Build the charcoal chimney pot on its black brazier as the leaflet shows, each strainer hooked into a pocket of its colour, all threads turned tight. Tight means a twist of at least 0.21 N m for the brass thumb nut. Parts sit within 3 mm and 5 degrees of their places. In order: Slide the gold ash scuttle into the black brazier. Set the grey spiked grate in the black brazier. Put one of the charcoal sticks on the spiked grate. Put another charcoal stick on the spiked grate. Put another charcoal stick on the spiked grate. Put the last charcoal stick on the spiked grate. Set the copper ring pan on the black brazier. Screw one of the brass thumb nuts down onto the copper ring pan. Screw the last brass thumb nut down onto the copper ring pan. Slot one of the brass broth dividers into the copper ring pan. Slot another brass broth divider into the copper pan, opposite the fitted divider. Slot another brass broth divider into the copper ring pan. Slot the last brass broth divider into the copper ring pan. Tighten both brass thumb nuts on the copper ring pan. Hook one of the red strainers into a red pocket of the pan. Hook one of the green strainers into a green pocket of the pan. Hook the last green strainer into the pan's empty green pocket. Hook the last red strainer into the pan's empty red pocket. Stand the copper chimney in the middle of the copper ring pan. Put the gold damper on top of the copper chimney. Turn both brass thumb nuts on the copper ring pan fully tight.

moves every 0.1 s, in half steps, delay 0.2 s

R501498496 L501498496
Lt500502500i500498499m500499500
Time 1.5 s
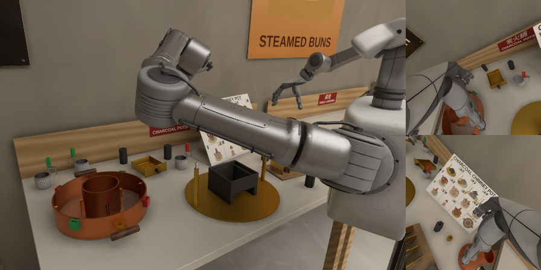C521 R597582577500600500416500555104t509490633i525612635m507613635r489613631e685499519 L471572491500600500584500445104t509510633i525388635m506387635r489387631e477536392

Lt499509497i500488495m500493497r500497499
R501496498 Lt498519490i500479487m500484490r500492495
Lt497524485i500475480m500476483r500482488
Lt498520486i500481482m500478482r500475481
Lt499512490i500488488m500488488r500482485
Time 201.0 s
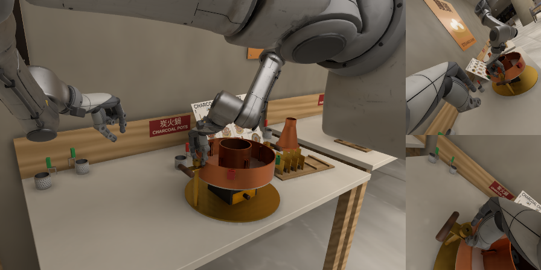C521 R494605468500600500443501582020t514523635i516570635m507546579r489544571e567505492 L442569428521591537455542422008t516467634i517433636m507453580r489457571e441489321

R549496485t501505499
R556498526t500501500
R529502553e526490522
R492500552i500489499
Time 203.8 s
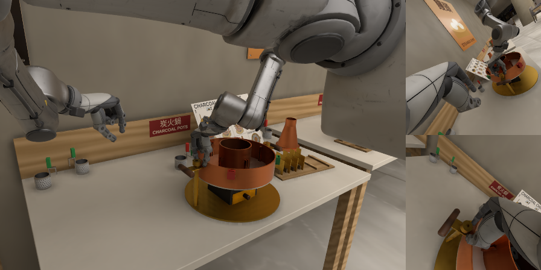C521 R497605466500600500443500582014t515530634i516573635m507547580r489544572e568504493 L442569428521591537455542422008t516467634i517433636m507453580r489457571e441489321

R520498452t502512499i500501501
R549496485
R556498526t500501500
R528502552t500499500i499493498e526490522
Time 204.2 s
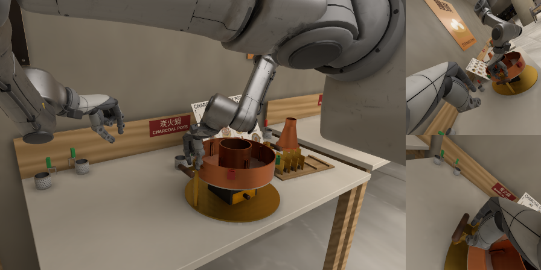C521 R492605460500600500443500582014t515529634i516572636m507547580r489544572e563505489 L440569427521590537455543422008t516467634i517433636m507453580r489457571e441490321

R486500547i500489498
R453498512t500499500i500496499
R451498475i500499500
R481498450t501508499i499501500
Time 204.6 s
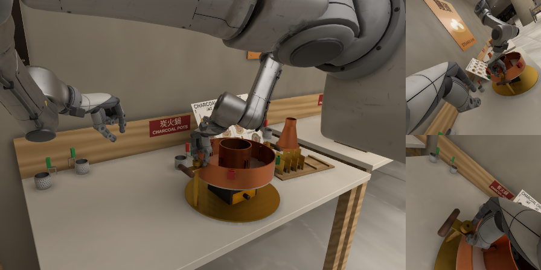C521 R496605467500600500442500582015t515528634i517572635m507547580r489544572e567504493 L442569428521591537455542422008t516467634i517433636m507453580r489457571e441490321

R520498452t502512498e487504487
R552498485t501506499i500501500e511494511
R554496525t500501500
R526500551i500492499
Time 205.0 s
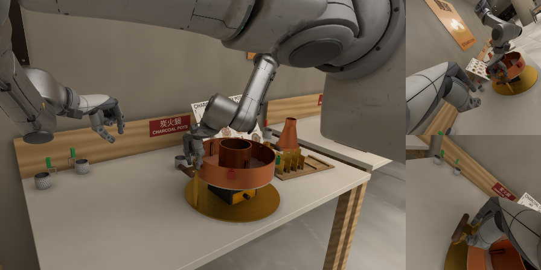C521 R492606460501600500443500582014t515529634i516572635m507547580r489544572e563505489 L441569427522590537455543422008t516467634i517433636m507453580r489457571e441490321

R486500547t500498501i500488499
R455500513i500495499e478502480
R451500475i499500500e461504465
R479498448t501508499e469506471
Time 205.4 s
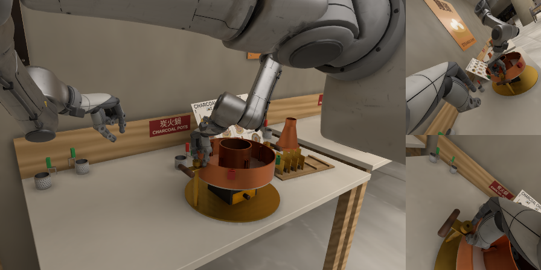C521 R496605467500600500443500582014t515529634i517572636m507547580r489544572e568504494 L442569428521591537455542422008t516467634i517433636m507453580r489457571e441490321

R520498452t502512498e489508489
R551498487t501506499e516500515
R554496522t500501500e531492529
R526500528t500499500
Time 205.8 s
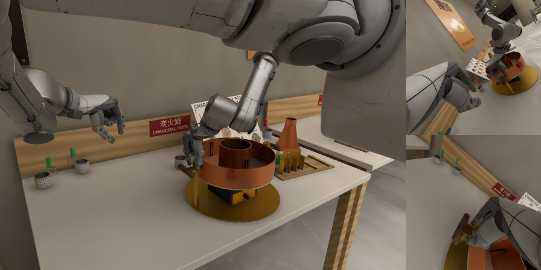C521 R492606460501600500443500582014t515529634i516572636m507547580r489544572e563505489 L441570427522590537455543422008t516467634i517433636m507453580r489457571e441490321

R489498514t500498500i501488498
R476498504i501491498
Ri501494498
Ri500496499
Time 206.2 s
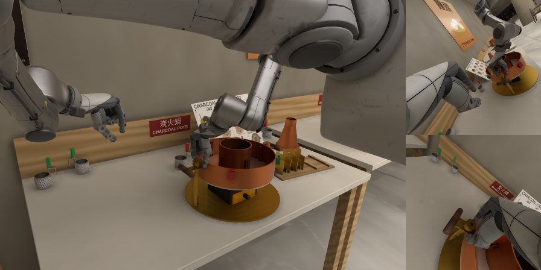C521 R497605464500600500443500582014t515530634i516574636m507547580r489544572e566504492 L442569428521591537455542422008t516467634i517433636m507453580r489457571e441490321

hold
Rt500505499m500500499r500500499
Rt501511498i501493499m500500497r500500497
R504498501t501513497i502490498m500500496
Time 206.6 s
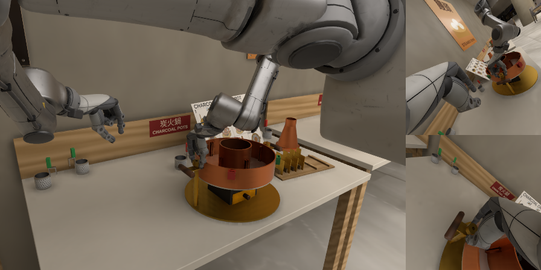C521 R494606464500600500443500582014t515528634i516570635m507547580r489544572e565504491 L441569427521591537455543422008t516467634i517433636m507453580r489457571e441490321

R503498515t501510498i502491498r500500497
R499498524t500508498i501493498m500500497r500500497
R479496511t501507498i500497499m500500497r500500497
R463496489t501508499i499503501m500500497r500500497e471502472
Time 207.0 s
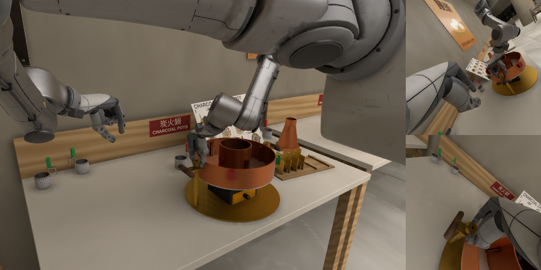C521 R495606465500600500442500582012t515529634i517568635m507547577r489544569e566504492 L441569427521591537455543422008t516467634i517433636m507453580r489457571e441490321

R484498465t501510498m500501497r500501498e472504473
R520498458t501507499i499507501m500500503r500499506e490506490
R551500484r500499506e516502515
R549496512m499500503e523494523
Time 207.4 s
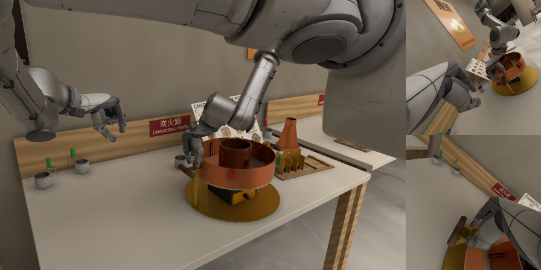C521 R491605462500600500443500582012t515529634i517567635m507547573r489544565e563504489 L441569427521591537455543422008t516467634i517433636m507453580r489457571e441489322

R504496498500500500500t500498500i499494499m499500505r500500502e495500496
Ri500488499 L508496499
Ri501487499m500500502 L502498497
Ri501486498m500501501
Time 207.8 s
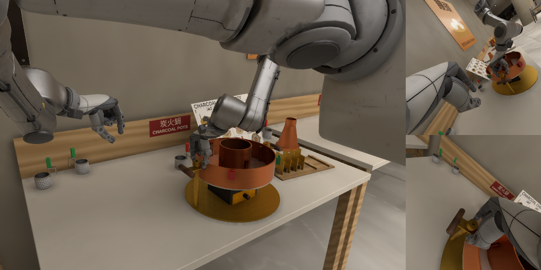C521 R496605461500600500443500582018t515530634i515581636m507547577r489543571e565505491 L441569428521591537455542421008t516467634i517433636m507453580r489457571e441490321

Rt500500501i501484498
Ri502484497
R508498503i502484497
R510500533i502484496
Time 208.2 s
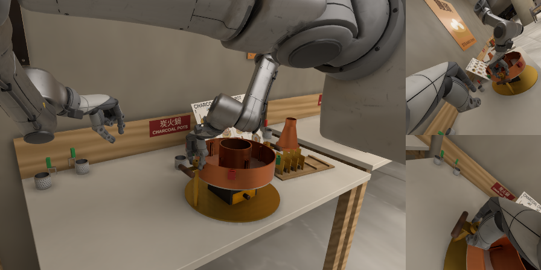C521 R494605460500600500442500582017t515529634i515579636m507547580r489543572e563505489 L441569427521591537455543422008t516467634i517433636m507453580r489457571e441490321

R507500553i501484496
R485498529i500488497
R467498484t501504499e474504475
R486498453t502509498i499505501e469504471
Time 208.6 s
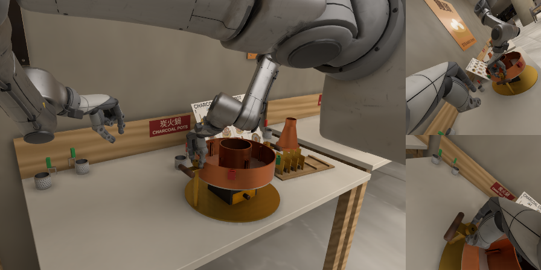C521 R494605465500600500442500582015t514526635i517566634m507547580r489543572e566504492 L441569427521591537455543422008t516467634i517433636m507453580r489457571e441490321

R518498451t502511498i499509502e489502489
R548500484t501504499i499510502e516500515
R554498525t500500501i499505501e532492530
R530500556i498501500e530494526
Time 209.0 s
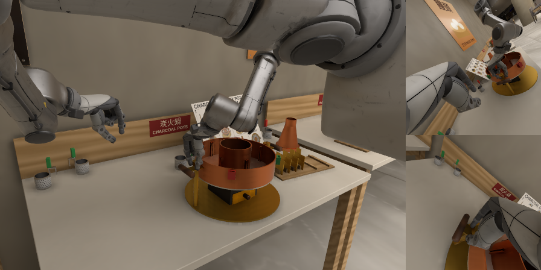C521 R492605459500600500442500582012t515530634i517568634m507547580r489543572e562505488 L441570427522590537455543422008t516467634i517433636m507453580r489457571e441490321

R496502558498502499500e514500511
R461498518t500499500i499494499e481506482
R452500473i500497500e461508465
R478498447t501507499i500498500e466510469
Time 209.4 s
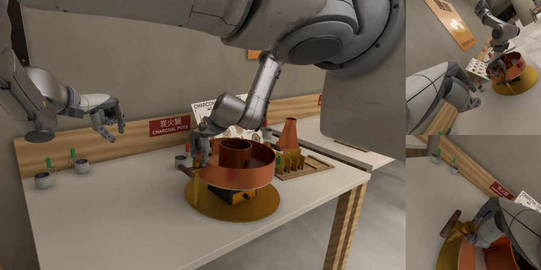C521 R496605467500600500442500581016t515529635i516574636m507547580r489543572e568504493 L442569428521591537455542422008t516467634i517433636m507453580r489457571e441489321

R517498449t502510498e487508487
R549498485t501504499e516502515
R558498527t500501500e532494530
R530500556t500499500i499497499e529492525
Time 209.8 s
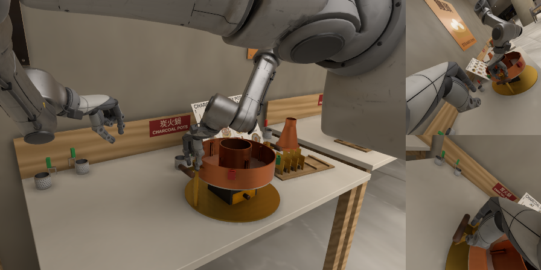C521 R492605459500600500442500582014t515529634i516572636m507547580r489543572e562505488 L440570427522590537455543422008t516467634i517433636m507453580r489457571e441489322

R492500552i499488498e509498507
R456498514t500499500e479504481
R449500471i499499500e461510465
R478496447t501507499e467506471
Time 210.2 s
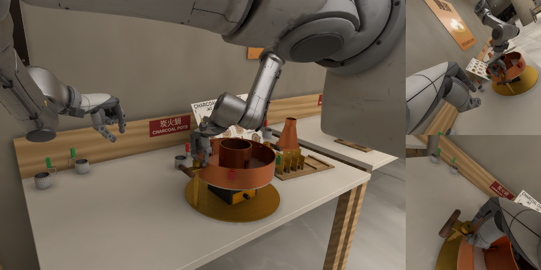C521 R496605467499600500442500581015t515529634i517573636m507547580r489543572e568504493 L442569428521591537455542422008t516467634i517433636m507453580r489457571e441489322

R520498452t502510499e489504489
R552498485t501504500e516500515
R556496526t500501500e531492529
R529502553t500499500i499495499
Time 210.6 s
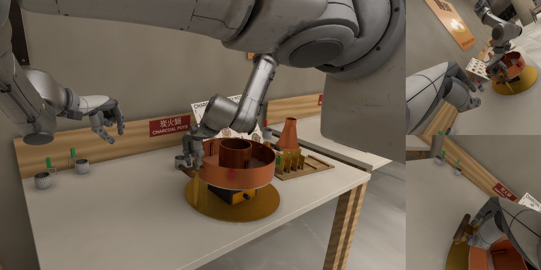C521 R491606460500600500442500581015t515528634i516572636m507547580r489543572e562505488 L441570427521591537455543422008t516467634i517433636m507453580r489457571e441490321

R490500548i500487498
R461498515i500493498
R454498482i500499500e468508470
R466498479t501506499e472502473
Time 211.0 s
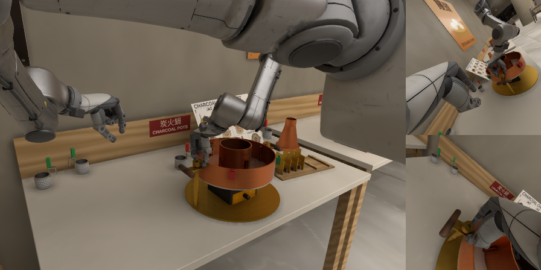C521 R496605467499600499442500581014t515530634i516572636m507547580r489543572e567504493 L442569428521591537455542422008t516467634i517433636m507453580r489457571e441490321

R485498493t502510499e489500489
Rt502510499
Rt502508499
R508496499
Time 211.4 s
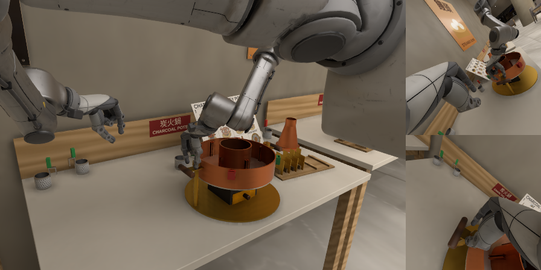C521 R489606464500600500442500581018t514526635i517572636m507547580r489543572e563504489 L441570427522590537455543422008t516467634i517433636m507453580r489457571e441489322

R523498477t502508499
R537498465
R548498484t501502500e511498511
R545500517t500497500e521490522
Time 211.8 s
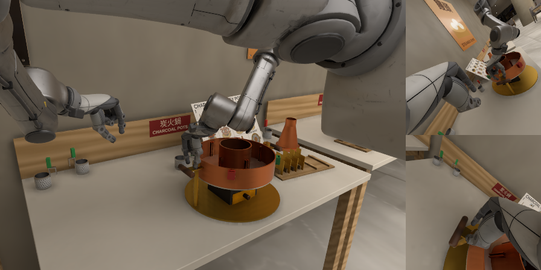C521 R491606462500600500442500582012t515532634i517572636m507547580r489543572e563505489 L441569427521591537455542422008t516467634i517433636m507453580r489457571e441489321

R521502544t499495500e522494520
R490500545i499487498e508498506
R462496516i500493498e484500485
R460500479i499499499e469510471
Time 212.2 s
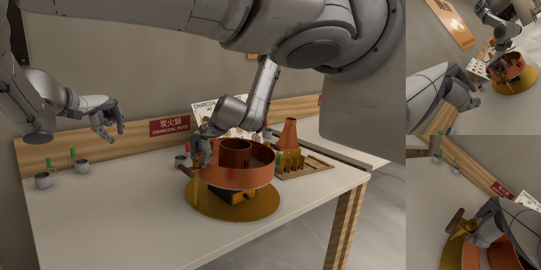C521 R497606464500600500442500581014t515532634i516576636m507547580r489543572e567504493 L441569427521591537455542422008t516467634i517433636m507453580r489457571e441490321

R484498455t501507499e474508475
R520498455t502510499i500502501e489506489
R546500483t501504500e511502511
R548498520t500501500e526496525
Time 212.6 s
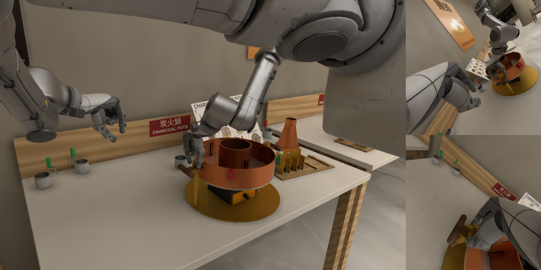C521 R491605462500600500442500582016t515527634i516570635m507547580r489543572e563504489 L441569427521590537455543422008t516467634i517433636m507453580r489457571e441489322

R524502547t500499500e524498521
R495502552i497489498e509498507
R466496517i499493498e484502485
R460498479i499499499e465504470
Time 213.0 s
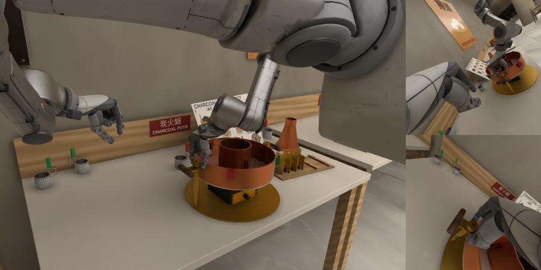C521 R496606464500600500442500581016t515530634i517576636m507547580r489543572e566504492 L441569427521591537455543422008t516467634i517433636m507453580r489457571e441489321

R483498454i500501500
R515498451t502510499
R544496483t501504500
R548498517500498500500t500501500
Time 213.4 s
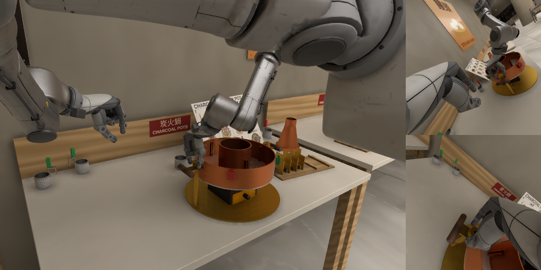C521 R492606464500600499442500582019t514524635i516571635m507547580r489543572e563504489 L442569428521591537455542422008t516467634i517433636m507453580r489457571e441490321

R522502524500490500500i499492499e516490515
R494502518500480500500t500499500i498487498
R484498505500468500500i500488498
R493498499500464500500i500491498
